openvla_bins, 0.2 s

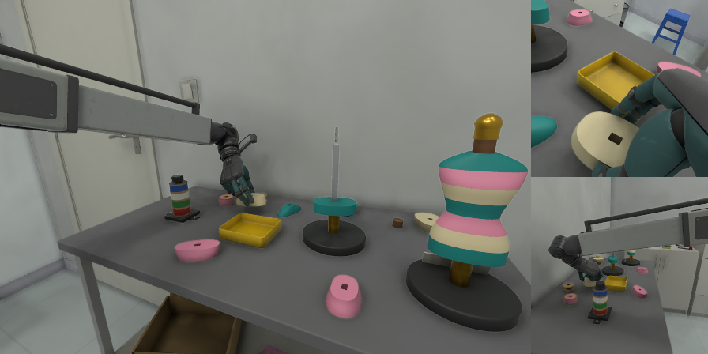R -46 59 729, 46 87 17, -14 25 -96, 51, tips 15 13 122, 24 79 123, 6 79 123, -8 29 69, -16 30 59. Base. Camera 1094, -4 -97 -25

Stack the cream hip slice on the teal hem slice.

141 105 106 127 126 128 100 128 128 128 128 128 128 128 128 128 128 128 127 128 129 127 128 128 128
